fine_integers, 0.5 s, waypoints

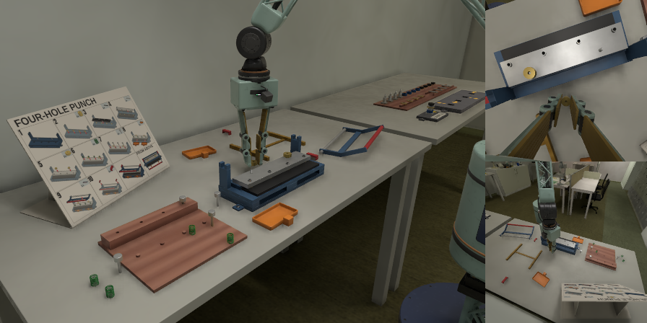R 416 -633 45, 0 1 -100, 90 -44 0, 22. Base. Camera 1211 102 486, -66 -65 -39, -70 71 0
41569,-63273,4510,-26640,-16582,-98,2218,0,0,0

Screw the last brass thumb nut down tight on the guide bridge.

48389,-57471,10242,-23560,-20677,-74,1913,-6,-2,-4
